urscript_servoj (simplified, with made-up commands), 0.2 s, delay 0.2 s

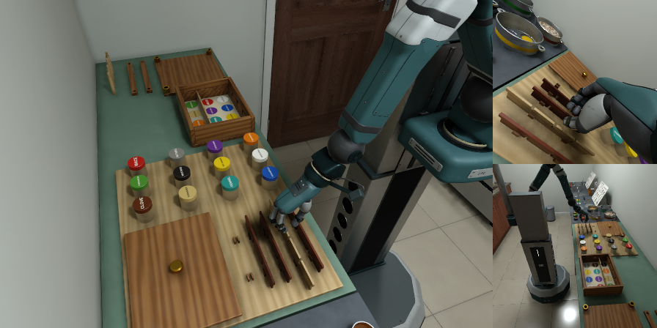R joints 90 31 131 -19 0, 75 -467 114, 0 0 -100, 0 -100 0, 15, tips 15 32 124, 24 62 125, 7 62 125. Torso joints 750. Base. Camera 485 -716 767, -68 23 -70, 31 95 1
servoj([1.5712, 0.5365, 2.2837, -0.3263, -0.0010])
rq_move(215)
set_thumb([0.015, 0.032, 0.124])
set_index([0.024, 0.062, 0.125])
set_middle([0.007, 0.062, 0.125])
set_torso([0.750])
set_base([0.000, 0.000, 0.0000])

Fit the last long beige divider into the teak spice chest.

servoj([1.5704, 0.7156, 2.2572, -0.4762, -0.0119])
rq_move(213)
set_base([0.000, 0.000, -0.0003])
